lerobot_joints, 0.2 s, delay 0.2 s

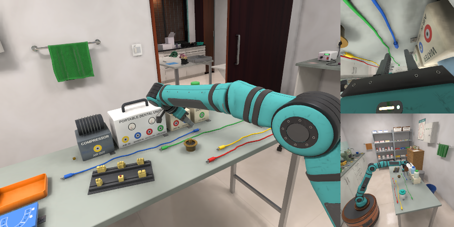R joints -27 28 71 -39 90 105, 874 252 67, 17 -62 -77, 97 26 0, 38. Camera 37 513 496, 90 -19 -39, -24 -97 -8
{"j1.pos": -26.7, "j2.pos": 27.7, "j3.pos": 71.3, "j4.pos": -38.8, "j5.pos": 90.2, "j6.pos": 104.7, "grip.pos": 34}

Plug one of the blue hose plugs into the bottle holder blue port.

{"j1.pos": -26.2, "j2.pos": 27.4, "j3.pos": 72.4, "j4.pos": -38.9, "j5.pos": 89.3, "j6.pos": 104.8, "grip.pos": 34}
